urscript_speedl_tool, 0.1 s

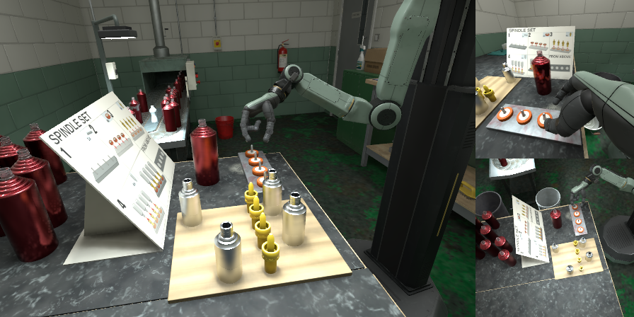R 50 294 820, -4 80 -60, -100 -6 -1, 22, tips 20 28 148, 20 85 149, 8 52 88, -13 49 79. Base. Camera 391, -2 41 91, 100 4 0

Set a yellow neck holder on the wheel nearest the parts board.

speedl(in_tool([0.155, -0.005, 0.043, 0.19, -0.15, -0.67]), a=5)
rq_move(201)
set_thumb([-0.006, -0.063, 0.007])
set_index([-0.006, 0.051, 0.007])
set_middle([-0.001, -0.001, 0.014])
set_ring([0.000, 0.001, 0.017])
set_base([0.000, 0.000, 0.00])
